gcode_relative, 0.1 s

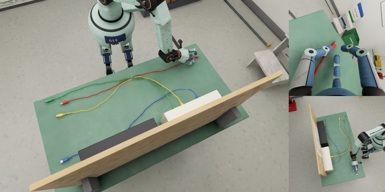R 317 487 39, -16 87 -47, 81 39 44, 25, tips 0 -20 146, 18 10 146, -18 10 147. Base. Camera 972 -43 1018, -40 13 -91, 22 97 4

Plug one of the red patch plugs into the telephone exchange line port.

G91 G1 X-1.3 Y4.9 Z-4.2 A0.0 B0.0 C0.0 S24.9
